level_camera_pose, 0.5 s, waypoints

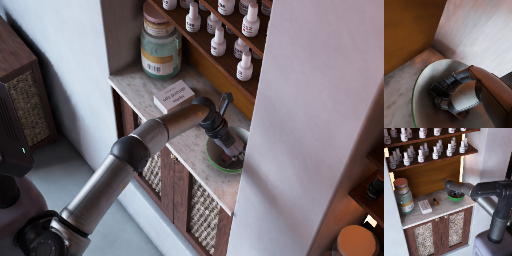R 176 1553 976, 21 94 26, 63 7 -77, 17, tips 12 21 104, 20 52 105, 5 50 106, -8 34 55. Camera 1587, 2 83 56, 100 -3 0
R544888494521594526563507423017t500500500i500500500m500500500r500500500

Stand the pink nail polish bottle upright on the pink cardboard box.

R544883494516594530565513425000t502518495i498489497m500492495r500500497
